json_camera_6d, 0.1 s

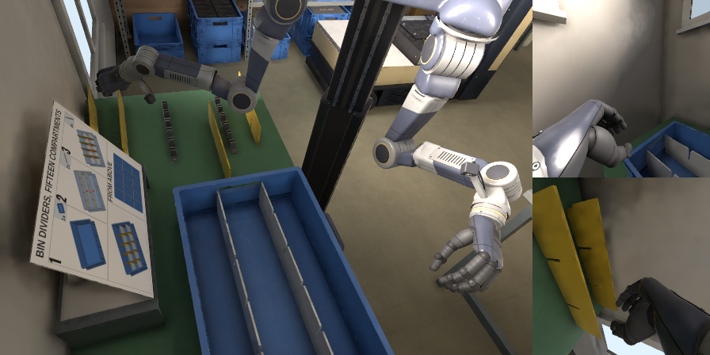R -521 -302 1138, -34 -7 94, -88 37 -30, 25, tips 15 27 124, 21 67 126, 4 67 125, -12 67 122, -28 69 110. L 340 184 636, -71 65 26, -6 -42 90, 25, tips 15 -27 124, 21 -67 125, 4 -67 125, -12 -67 122, -28 -70 109. Base. Camera 905, 11 -65 -76
{"right": {"position": [-0.521, -0.302, 1.138], "rotation": [0.325, 0.927, 0.187, -0.881, 0.369, -0.297], "gripper": 0.025, "thumb": [0.015, 0.027, 0.124], "index": [0.021, 0.067, 0.126], "middle": [0.004, 0.067, 0.125], "ring": [-0.012, 0.067, 0.122], "little": [-0.028, 0.069, 0.110]}, "left": {"position": [0.340, 0.184, 0.636], "rotation": [-0.699, -0.629, -0.341, -0.059, -0.425, 0.903], "gripper": 0.025, "thumb": [0.015, -0.027, 0.124], "index": [0.021, -0.067, 0.125], "middle": [0.004, -0.067, 0.125], "ring": [-0.012, -0.067, 0.122], "little": [-0.028, -0.070, 0.109]}, "base": [0.000, 0.000, 0.000]}

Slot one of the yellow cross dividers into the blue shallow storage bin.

{"right": {"position": [-0.523, -0.296, 1.145], "rotation": [0.325, 0.927, 0.187, -0.881, 0.369, -0.297], "gripper": 0.025, "thumb": [0.015, 0.027, 0.124], "index": [0.021, 0.067, 0.126], "middle": [0.004, 0.066, 0.125], "ring": [-0.012, 0.067, 0.122], "little": [-0.027, 0.070, 0.110]}, "left": {"position": [0.340, 0.184, 0.636], "rotation": [-0.698, -0.629, -0.342, -0.059, -0.425, 0.903], "gripper": 0.024, "thumb": [0.015, -0.027, 0.125], "index": [0.021, -0.067, 0.125], "middle": [0.004, -0.067, 0.125], "ring": [-0.012, -0.067, 0.122], "little": [-0.028, -0.070, 0.109]}, "base": [0.000, 0.000, 0.001]}
